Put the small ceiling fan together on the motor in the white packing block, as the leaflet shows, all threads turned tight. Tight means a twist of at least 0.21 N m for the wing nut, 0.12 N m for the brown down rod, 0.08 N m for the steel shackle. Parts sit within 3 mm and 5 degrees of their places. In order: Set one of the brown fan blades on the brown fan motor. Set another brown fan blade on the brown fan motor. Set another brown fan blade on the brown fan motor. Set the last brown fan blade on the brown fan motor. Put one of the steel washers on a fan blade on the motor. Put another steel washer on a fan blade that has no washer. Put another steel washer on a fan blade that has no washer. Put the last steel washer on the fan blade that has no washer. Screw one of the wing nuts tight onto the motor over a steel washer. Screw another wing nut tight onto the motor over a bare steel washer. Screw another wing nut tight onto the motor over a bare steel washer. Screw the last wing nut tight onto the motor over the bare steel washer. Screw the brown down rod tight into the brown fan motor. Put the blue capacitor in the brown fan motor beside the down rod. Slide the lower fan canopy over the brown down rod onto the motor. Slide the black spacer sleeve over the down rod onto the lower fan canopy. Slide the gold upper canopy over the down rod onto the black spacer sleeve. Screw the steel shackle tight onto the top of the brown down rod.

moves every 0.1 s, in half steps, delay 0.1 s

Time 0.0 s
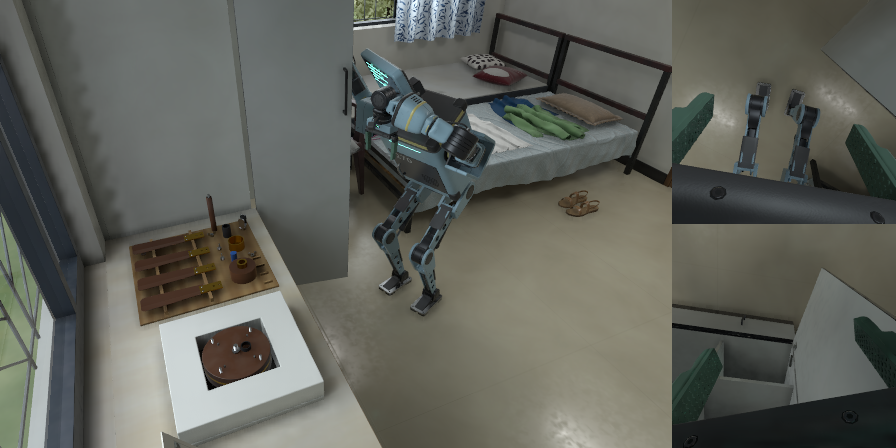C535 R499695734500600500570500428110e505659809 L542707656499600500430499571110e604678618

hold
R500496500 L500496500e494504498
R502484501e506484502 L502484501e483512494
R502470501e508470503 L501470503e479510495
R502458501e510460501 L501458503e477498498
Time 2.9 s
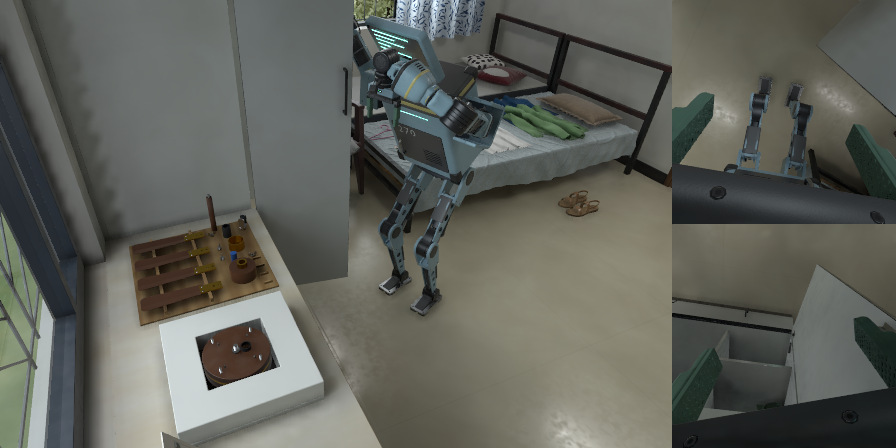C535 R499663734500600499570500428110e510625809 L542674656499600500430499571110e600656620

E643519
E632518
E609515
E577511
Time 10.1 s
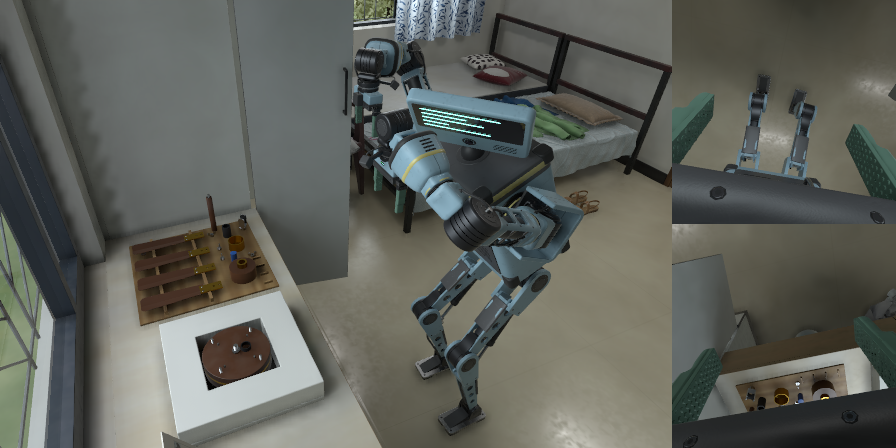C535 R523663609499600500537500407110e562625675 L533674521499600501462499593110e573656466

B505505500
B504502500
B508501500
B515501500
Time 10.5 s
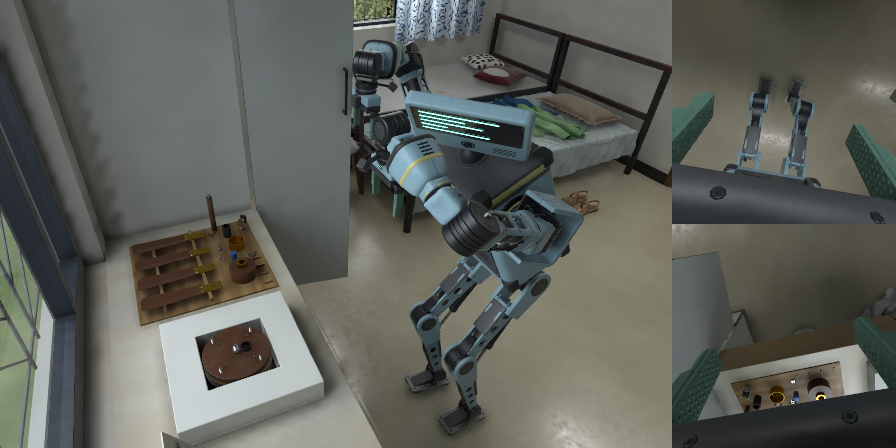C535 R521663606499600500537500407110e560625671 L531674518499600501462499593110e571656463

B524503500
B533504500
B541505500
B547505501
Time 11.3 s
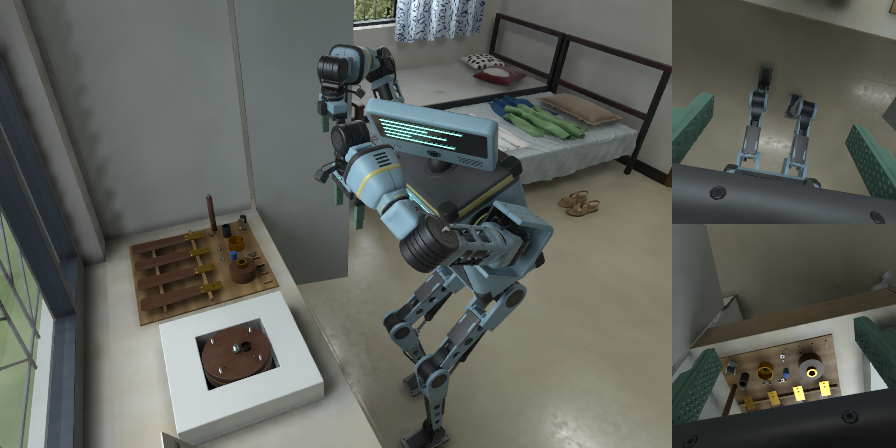C535 R493663590499600499537500407110e532625656 L503674502499600500462499593110e543656447

B567508500
B568508500
B569508500
B569508500
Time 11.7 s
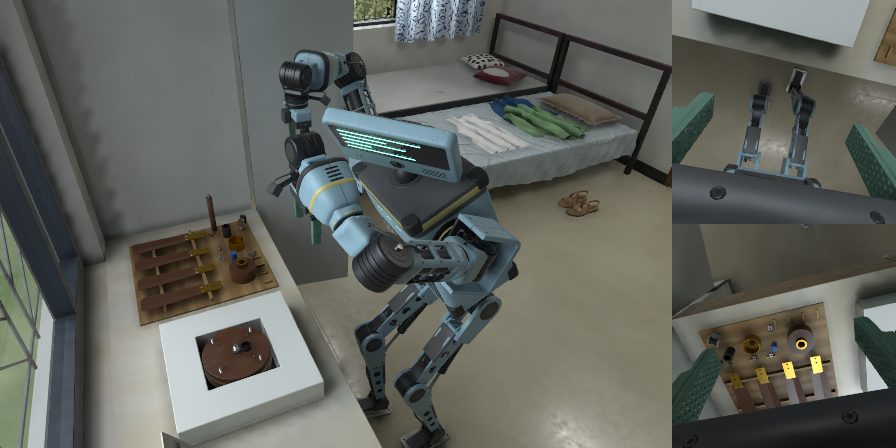C535 R467663576499600500537500407110e506625641 L477674488499600500462499593110e517656433

B566507500
B563507500
B560507500
B555506500
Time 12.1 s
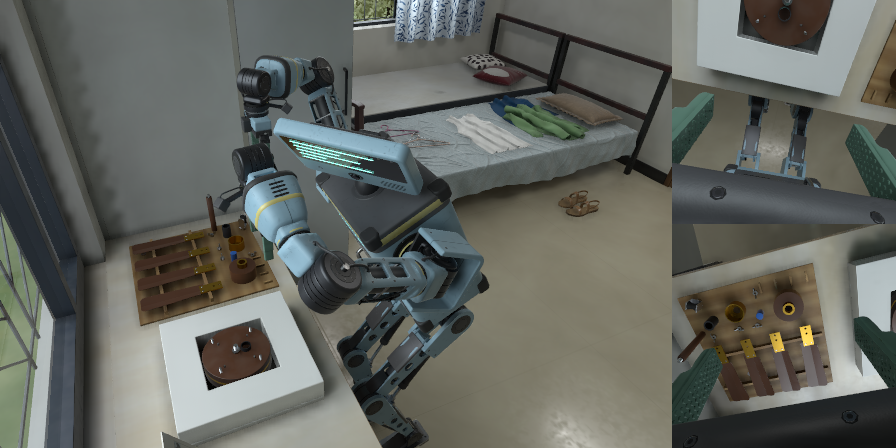C535 R440663562499600500537500407110e480625627 L450674473499600501462499593110e491656419

B549506500
B543505500
B535504500
B528503500
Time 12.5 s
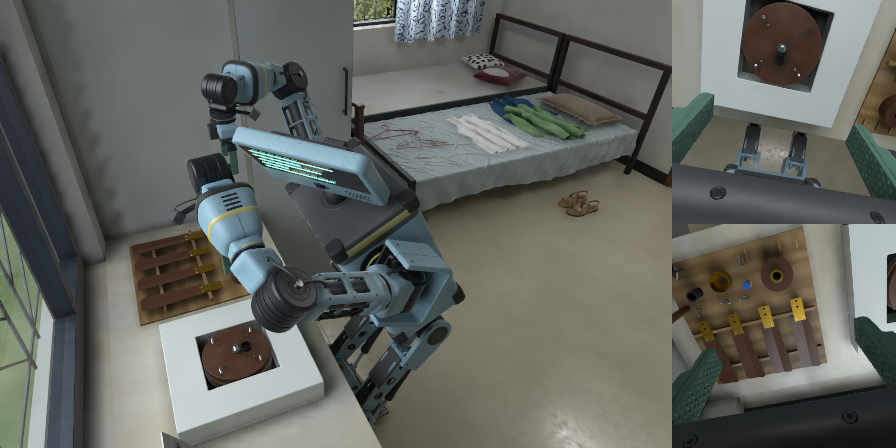C535 R421663551499600500537500407110e460625616 L431674463499600501462499593110e472656408

B520502500
B512501500
hold
hold
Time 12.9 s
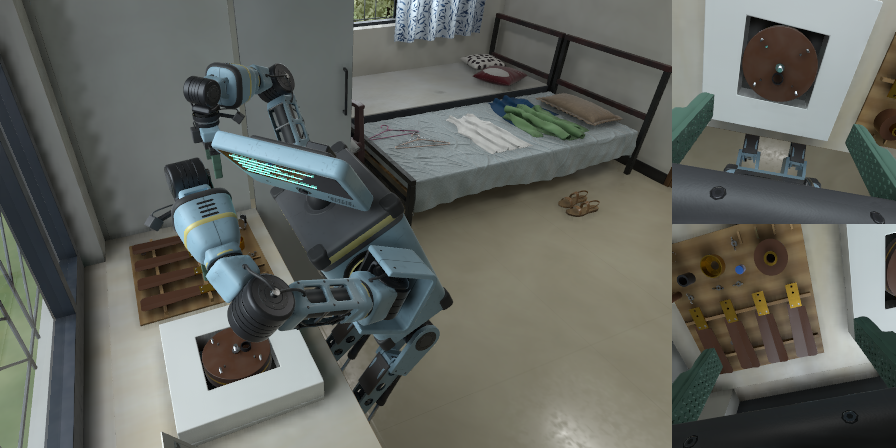C535 R412663546500600500537500407110e452625612 L422674458499600501462499593110e463656403

B500500500
E489501
E465504
E431508
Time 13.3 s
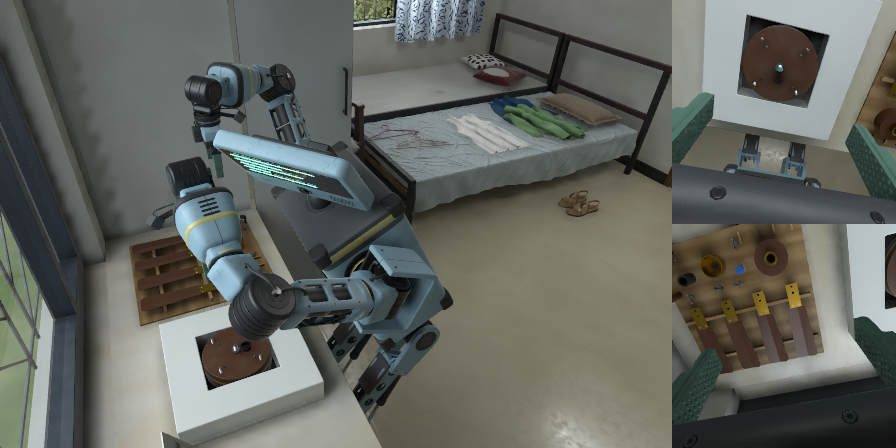C535 R413663546499600500537500407110e452625612 L423674458499600500462499593110e463656403

E399511
E376513
E367515
E372514
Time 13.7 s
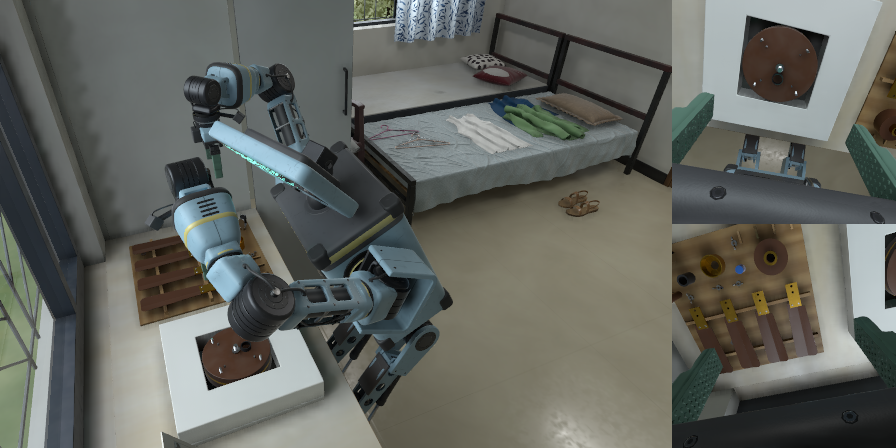C535 R413663546499600500537500407110e452625612 L423674458499600500462499593110e463656403

E391512
E423508
hold
hold
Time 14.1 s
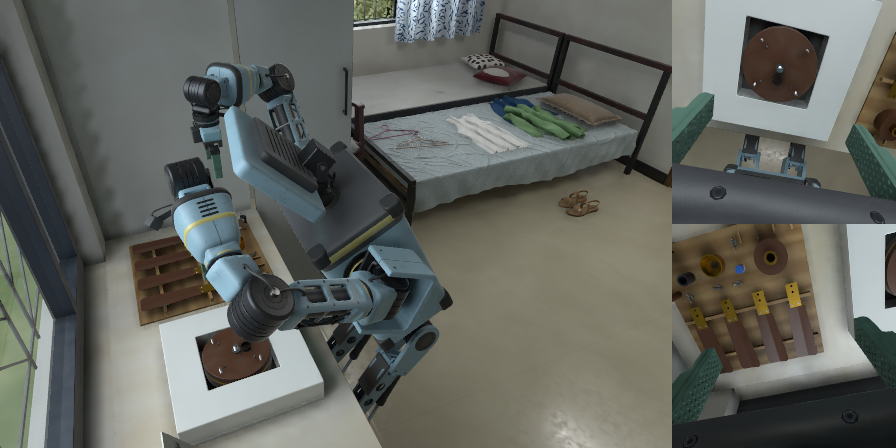C535 R413663546499600500537500407110e452625612 L423674458499600500462499593110e463656403

hold
hold
hold
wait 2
L510506485e517494482
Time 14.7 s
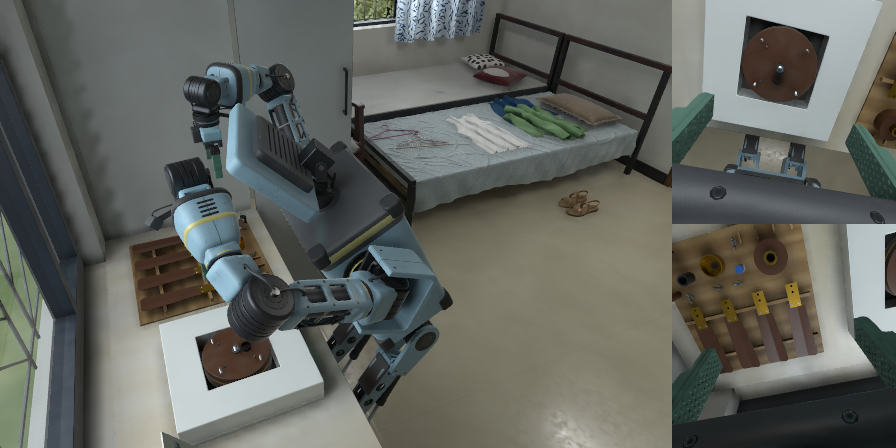C535 R413663546499600500537500407110e452625612 L423674458499600500462499593110e463656403

L525512467e538488463
L545520442e569478439
L562526420e592486422
L572530407e595512417
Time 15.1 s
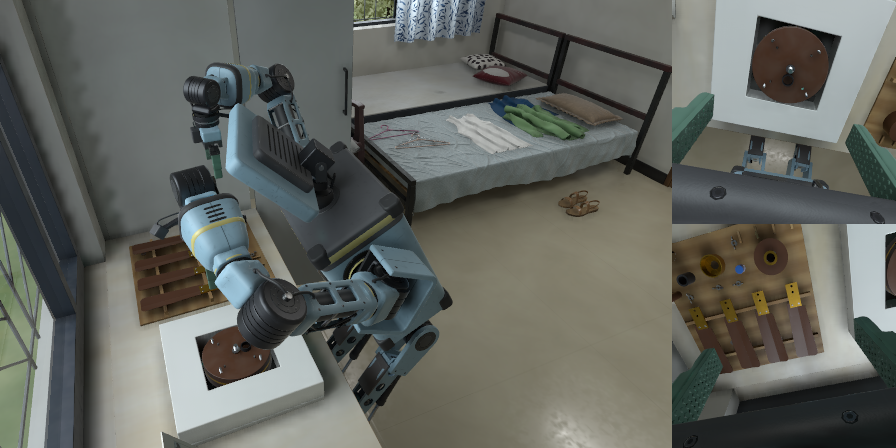C535 R412663546499600500537500407110e452625612 L428677451499600500462500593110e471653395

L575534404e590536420
L575534404e593546427
L575534404e600548436
L575534404e607550445
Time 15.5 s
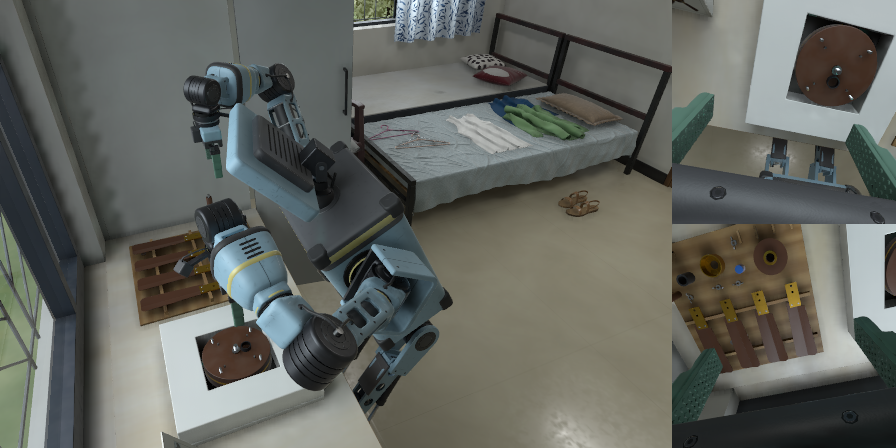C535 R413663546499600499537500407110e452625612 L444684431499600501462499593110e492659378

L577534404e609550457
L577534404500500498500e612552468
L573534403
L570532407
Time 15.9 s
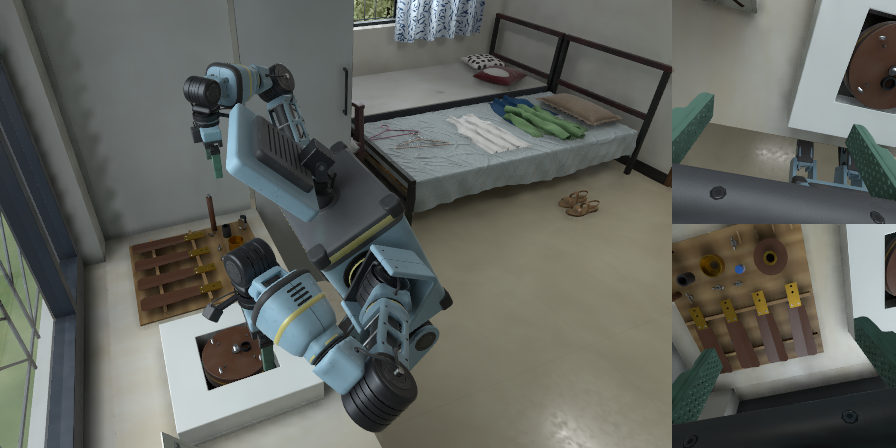C535 R413663546499600499537500407110e452625612 L461692409499600501462499593110e517670368

L567530415
L550522436e578524507
L532514460e551510507
L515506482e526506504
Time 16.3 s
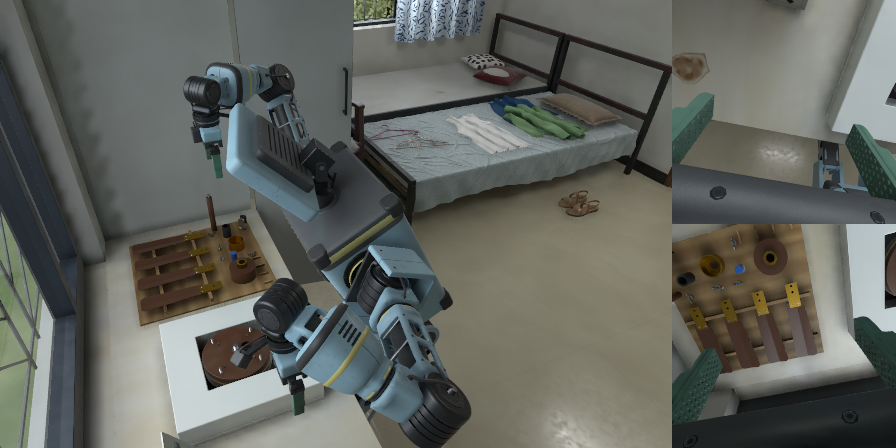C535 R413663546499600500537500407110e452625612 L475698391499600501462499593110e538680367

L503504494
hold
hold
hold
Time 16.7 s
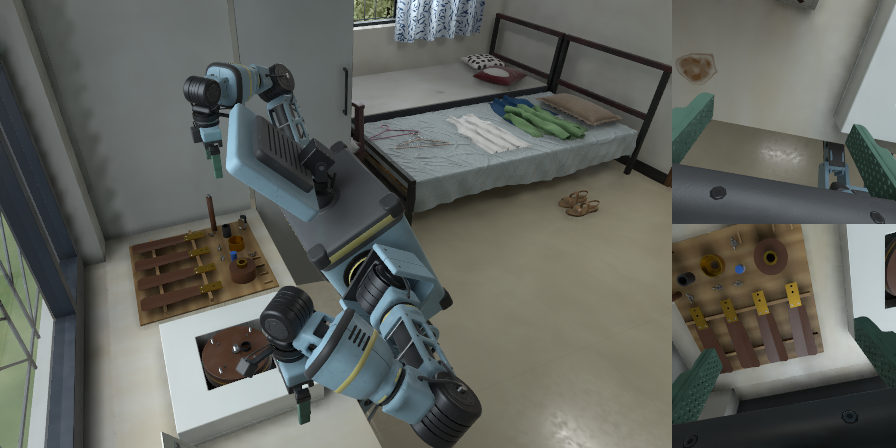C535 R413663546499600500537500407110e452625612 L476699389499600501462499593110e541681368

R500500502
R497500510498502500500
R493500519496506501500
R490500527496510501500
R489500537494512501500e512516526
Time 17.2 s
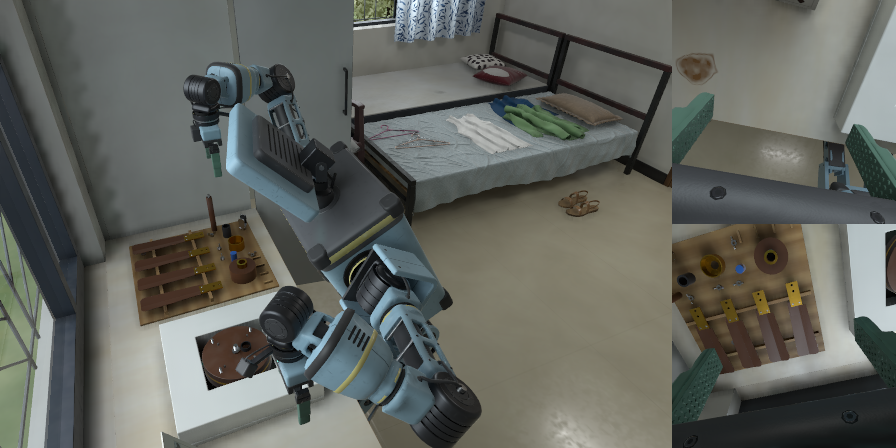C535 R412662548499600498536499407110e452626614 L476700389499600501462499593110e541680367

R485502544492514501500e517522533
R485506550492516501500e514532540
R484510556490518501500e514540544
R483514562488520500500e513546548 L500498500
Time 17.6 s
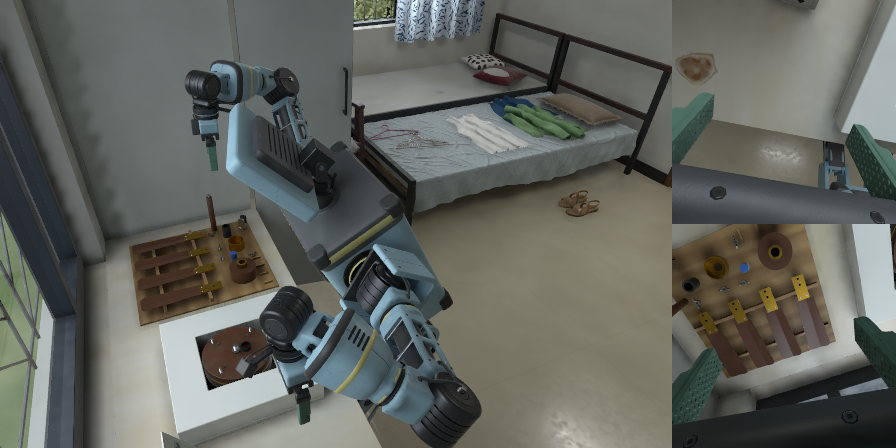C535 R409663558498600493525493403110e455632621 L476700389499600501462499593110e541681367

R483522564486520500500e511554550
R481530562486518498500e507562550
R482538558486518496500e501568547
R482546552485516494500e496576544
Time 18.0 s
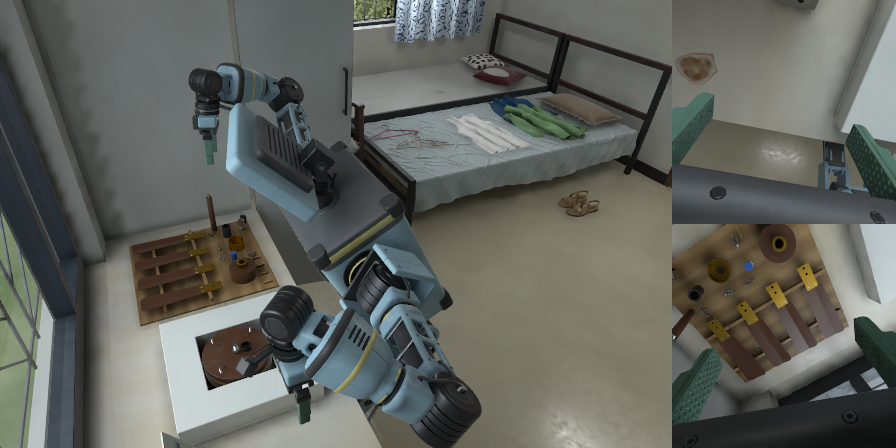C535 R405668572496598482511483402110e457644632 L476699389499600501462499593110e541681367

R482554544485512492500e490580539
R479560531485510490500
R477564517485508490500e475584523
R477566503487504490500e465586515
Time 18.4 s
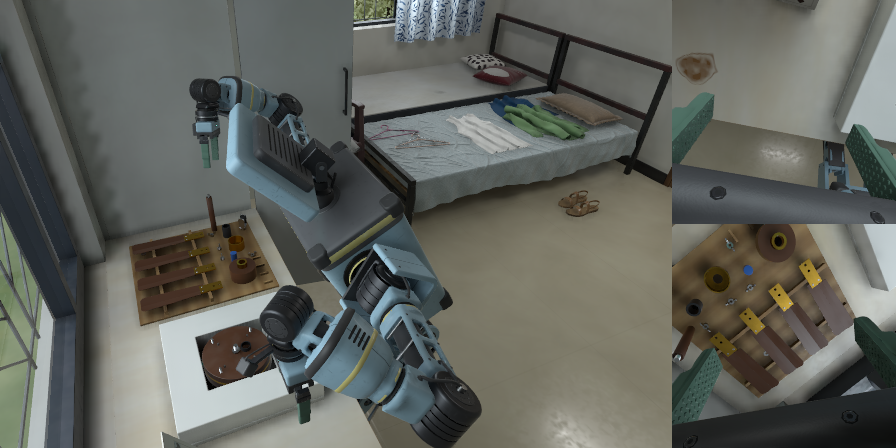C535 R401679582500596470499470404110e455661641 L476699389499600501462499593110e541680367

R477566489491500491500e457582506
R477566475493496491500e446578494
R477562460495492491500e439570485
R479556447497488492500e433566474
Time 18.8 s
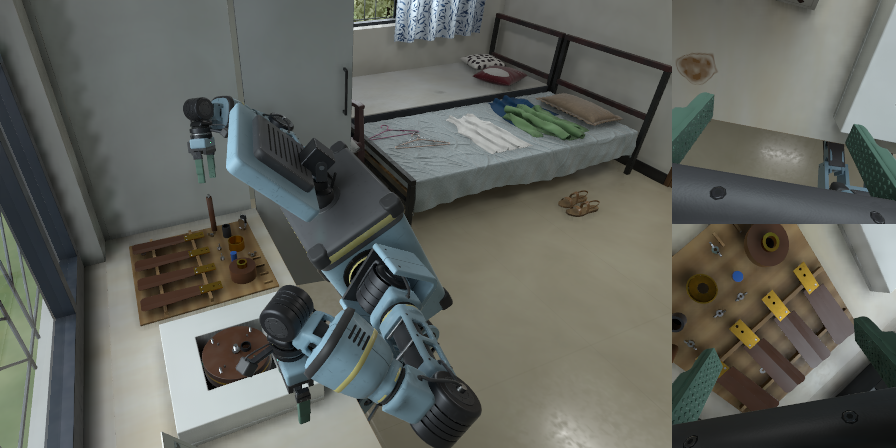C535 R396694580507592462496463407110e445679642 L476699389499600501462499593110e541680367

R481550437501486494500e430554466 Le502498502
R482542431505484497500e429540459
R487532425508482501500e428526451
R491526426510482503500e434518450
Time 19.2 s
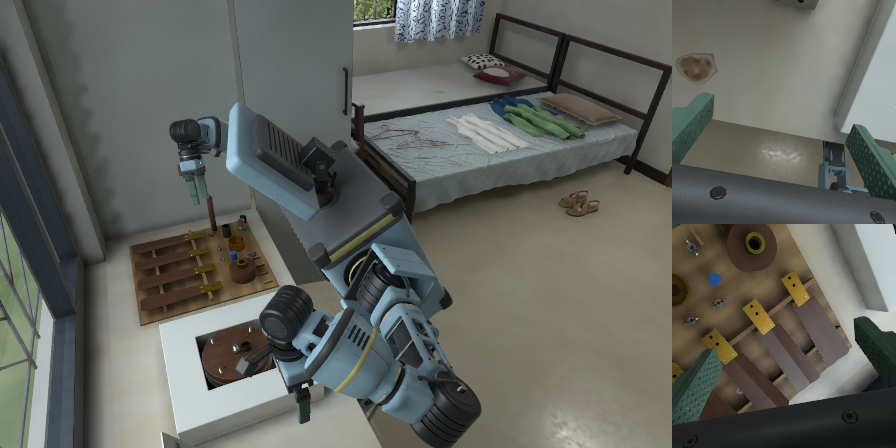C535 R391705567515592464503463407110e430691635 L476699389499600501462499593110e541680367

R492520426511482506500e435506444
R494514428513484506500e440496443
R498510431515484508500e446488444
R499506439517484510500e453484447
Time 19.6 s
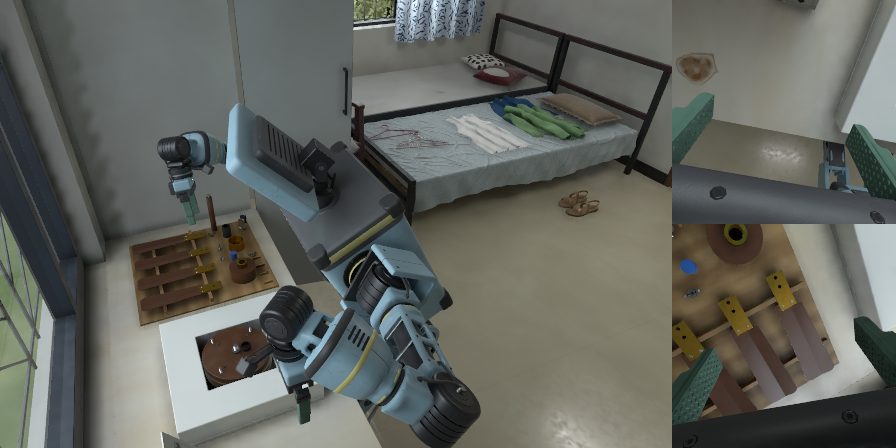C535 R389710550517595474517471406110e416693623 L476699389499600501462499593110e541681367

R502504446516486512500e459480448
R501500452514488512500e465474448
R502498458514488512500e472470456
R501498464512490512500e477474460
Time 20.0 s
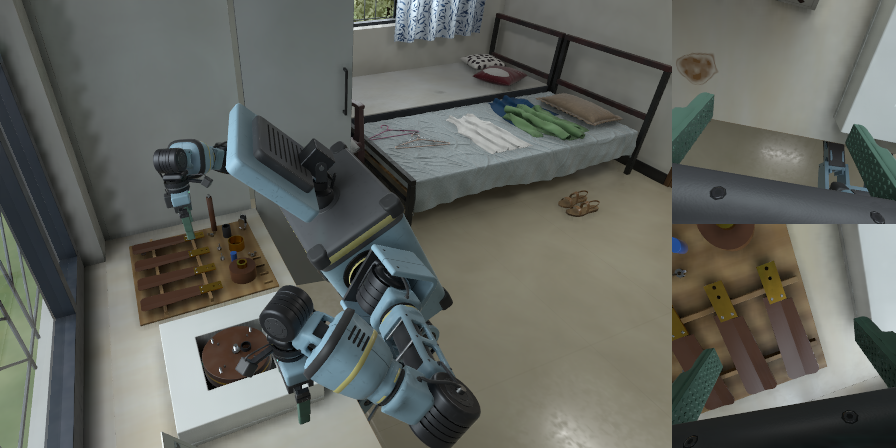C535 R389711538511599488529485406110e406688611 L476699389499600500462499593110e541681367

R500498470510492512500e483478467
R501498478509494509500e486480470
R500498484509496507500e489484476
R500498488505496507500e494486485
